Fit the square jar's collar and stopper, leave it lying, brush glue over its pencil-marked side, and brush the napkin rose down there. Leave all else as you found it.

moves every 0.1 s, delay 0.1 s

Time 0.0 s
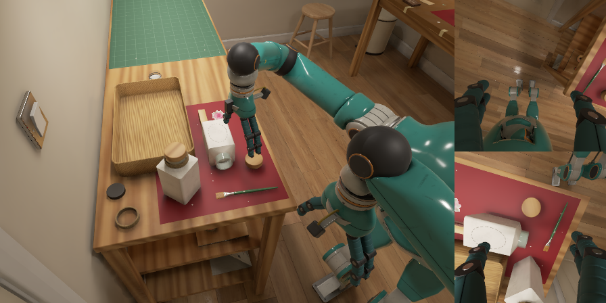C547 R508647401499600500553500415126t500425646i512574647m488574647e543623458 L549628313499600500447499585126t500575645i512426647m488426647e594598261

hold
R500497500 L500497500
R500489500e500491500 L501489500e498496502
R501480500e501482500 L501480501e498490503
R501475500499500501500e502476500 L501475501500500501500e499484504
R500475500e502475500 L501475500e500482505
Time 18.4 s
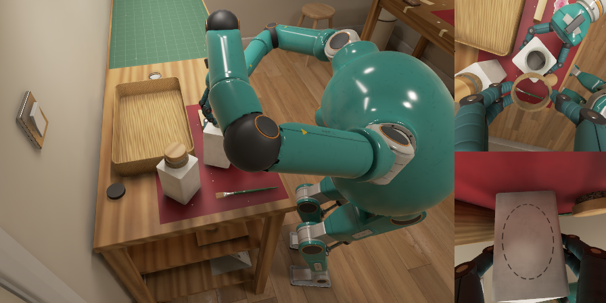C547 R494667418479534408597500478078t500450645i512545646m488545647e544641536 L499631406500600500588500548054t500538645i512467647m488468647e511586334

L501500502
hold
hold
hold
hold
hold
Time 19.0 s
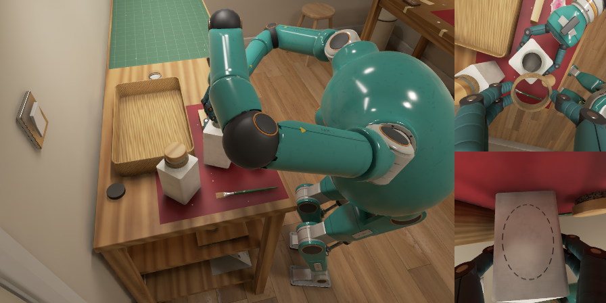C547 R494667418479534408597500478078t500450645i512545646m488545647e544641536 L499632407500600500588500547054t500538645i512467647m488468647e511586335

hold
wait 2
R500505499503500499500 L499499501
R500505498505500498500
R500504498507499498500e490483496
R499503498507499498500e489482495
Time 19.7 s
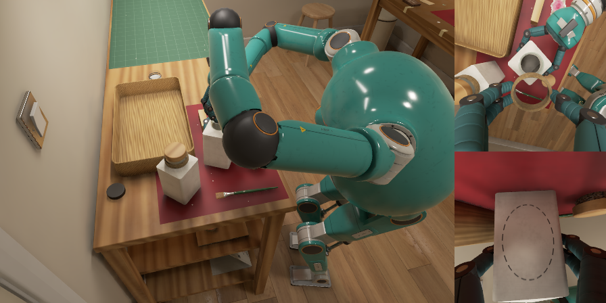C547 R494667417479536409597500477078t500450645i512545646m488545647e542639535 L499631407500600500588500547054t500538645i512467647m488468647e511586335

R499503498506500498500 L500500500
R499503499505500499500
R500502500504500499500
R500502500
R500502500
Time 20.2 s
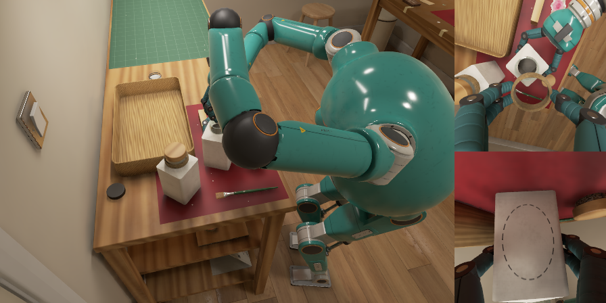C547 R494667416480545413598500478078t500450645i512545646m488545647e538632533 L499631407500600500588500547054t500538645i512467647m488468647e511586335

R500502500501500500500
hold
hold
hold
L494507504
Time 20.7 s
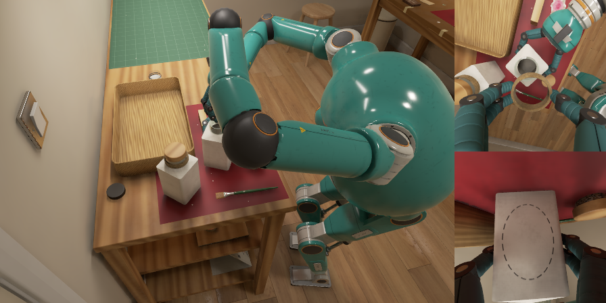C547 R493667416480546414597500478078t500450645i512545646m488545647e537631533 L499631407500600500588500547054t500538645i512467647m488468647e511586335

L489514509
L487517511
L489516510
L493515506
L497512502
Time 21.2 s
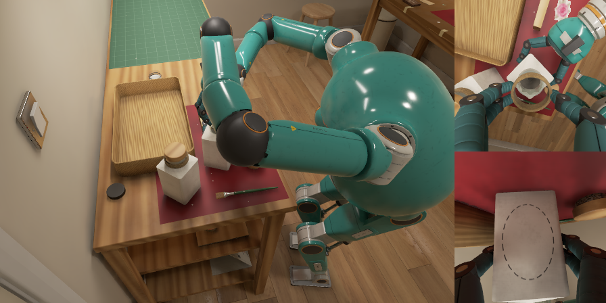C547 R493667416480546414597500478078t500450645i512545646m488545647e537631533 L494638412501600500588500547054t500538645i512467647m488468647e508590339

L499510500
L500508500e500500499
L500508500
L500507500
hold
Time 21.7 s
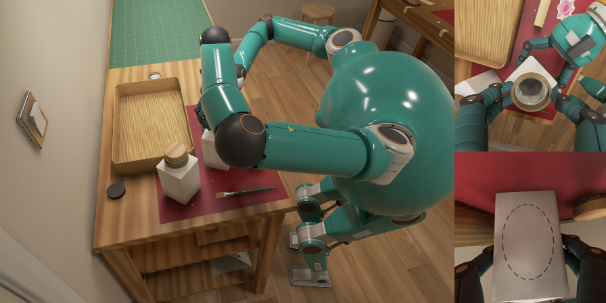C547 R493667416480546414598500478078t500450645i512545646m488545647e537631533 L494643412500600500588500547054t500538645i512467647m488468647e507591339

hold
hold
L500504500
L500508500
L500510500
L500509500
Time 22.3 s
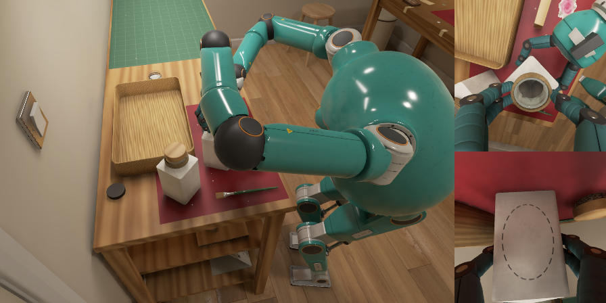C547 R493667416480546414598500478078t500450645i512545646m488545647e537631533 L494646412500600500588500547054t500538645i512467647m488468647e507593339

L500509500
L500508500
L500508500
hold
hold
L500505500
